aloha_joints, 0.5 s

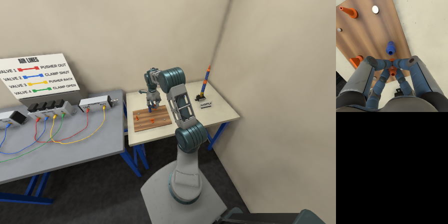R joints 39 -38 36 86 0 57 82, 635 -113 88, 0 0 -100, 11 -99 0, 14, tips 0 -14 156, 16 0 157, 0 19 157, -16 0 157. Torso joints 531. Base. Camera 9 123 742, 58 -34 -74, -50 -86 0
[0.682, -0.664, 0.633, 1.504, 0.005, 1.001, 1.435, 0.09, 0.000, -0.014, 0.156, 0.016, 0.000, 0.157, 0.000, 0.019, 0.157, -0.016, 0.000, 0.157, 0.531, 0.000, 0.000, 0.000]

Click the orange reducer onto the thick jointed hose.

[0.744, -0.590, 0.458, 1.492, 0.000, 1.192, 1.437, 0.00, 0.000, 0.012, 0.138, -0.025, 0.000, 0.124, 0.000, -0.023, 0.125, 0.025, 0.000, 0.124, 0.531, 0.000, 0.000, 0.000]
